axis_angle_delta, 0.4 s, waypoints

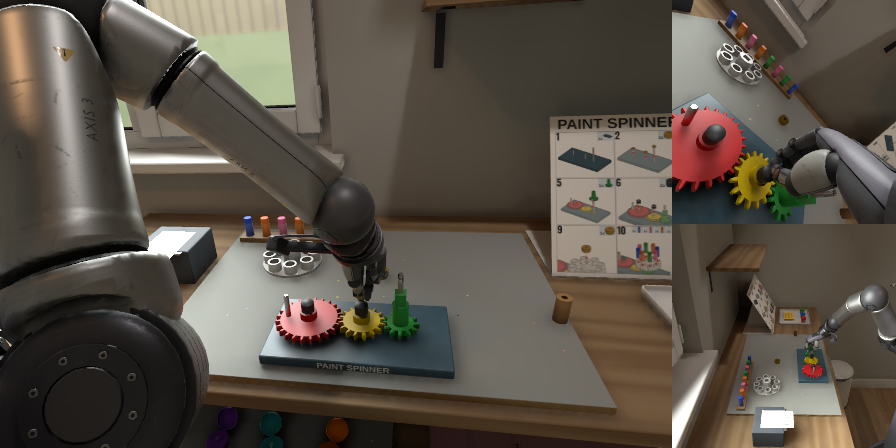R 312 -406 90, 0 0 -100, 80 -60 0, 0, tips 13 39 101, 19 45 104, 5 43 103, -8 34 54. Base. Camera -146 -245 435, 87 -25 -43, -30 -95 -6

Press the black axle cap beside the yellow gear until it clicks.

position: 0.0 0.0 -0.4; gripper: 0.5; thumb: -0.1 -0.8 0.3; index: 0.1 0.3 0.1; middle: 0.0 0.5 0.2; ring: 0.0 0.0 0.2
